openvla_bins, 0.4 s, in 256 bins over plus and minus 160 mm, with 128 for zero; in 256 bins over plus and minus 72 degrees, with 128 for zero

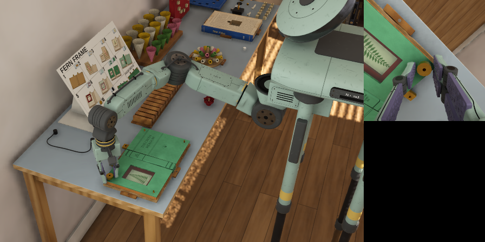R -248 181 1620, -1 78 63, -93 23 -30, 31. Base. Camera 1220, 1 -77 -63

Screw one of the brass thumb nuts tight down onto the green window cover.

128 128 128 129 57 70 65 128 128 128
